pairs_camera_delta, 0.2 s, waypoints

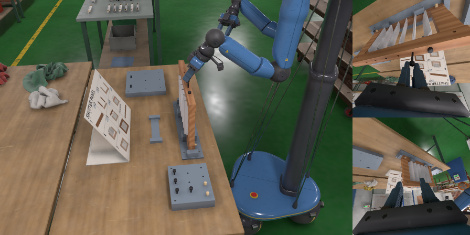R 244 -445 1696, -44 90 -6, 79 35 -50, 45. L 48 -175 1352, -46 59 66, -41 52 -75, 12. Base. Camera 982, -2 -81 -59

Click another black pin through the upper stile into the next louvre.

R: position x=+0 y=+0 z=+0 | L: position x=+1 y=+5 z=+4 grip=-12 | base forward=+0 left=+0 turn_left=+0.0
